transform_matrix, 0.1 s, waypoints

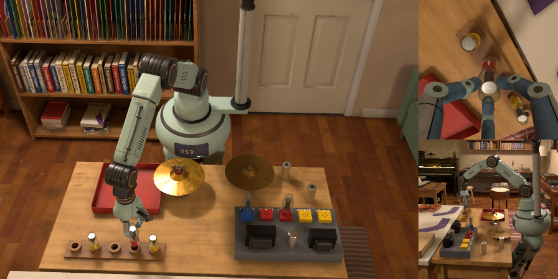R 554 -170 145, -1 1 -100, 44 -90 -1, 25, tips 0 -19 145, 18 11 145, -18 10 145. Base. Camera 1436 106 1348, -74 -2 -67, -2 100 0
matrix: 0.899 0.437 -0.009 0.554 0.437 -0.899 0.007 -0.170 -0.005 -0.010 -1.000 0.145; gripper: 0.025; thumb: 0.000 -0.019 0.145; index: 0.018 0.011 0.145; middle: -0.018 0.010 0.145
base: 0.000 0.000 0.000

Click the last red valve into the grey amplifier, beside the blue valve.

matrix: 0.873 0.487 -0.010 0.542 0.487 -0.873 0.007 -0.156 -0.005 -0.011 -1.000 0.169; gripper: 0.010; thumb: 0.000 0.007 0.128; index: -0.015 -0.009 0.118; middle: 0.016 -0.009 0.119
base: -0.001 0.000 0.000
